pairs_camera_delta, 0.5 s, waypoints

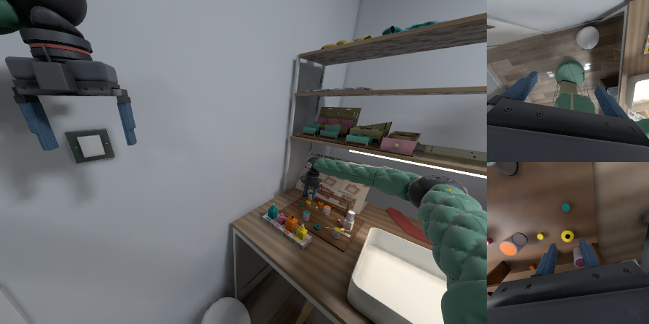R 417 207 1021, 0 94 35, -64 -27 72, 42. L -269 -39 288, 0 94 35, 96 -9 26, 110. Base. Camera 629, 0 -93 -36

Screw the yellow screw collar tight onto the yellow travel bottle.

R: position x=-1 y=+47 z=+16 | L: position x=-1 y=+0 z=+0 rotation rx=+0.1 ry=+0.0 rz=+0.0 | base forward=+0 left=+0 turn_left=+0.0
